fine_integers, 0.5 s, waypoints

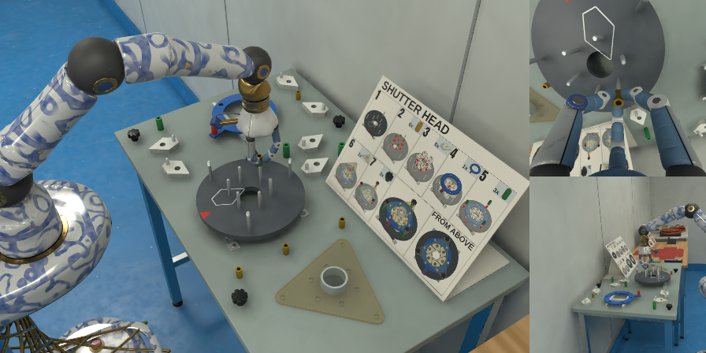R 586 -66 124, -1 -1 -100, 76 65 -1, 9, tips 0 -12 146, 12 7 146, -11 6 146. Base. Camera 178 -960 994, 31 66 -69, 89 -46 -4
58637,-6587,12373,-13192,-28483,125,903,0,-1172,14602,1175,657,14626,-1088,586,14591,0,0,0

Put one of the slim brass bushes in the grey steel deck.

58637,-6587,10373,-13190,-28492,124,0,0,-374,14207,48,22,14006,-107,68,14085,-1,1,0
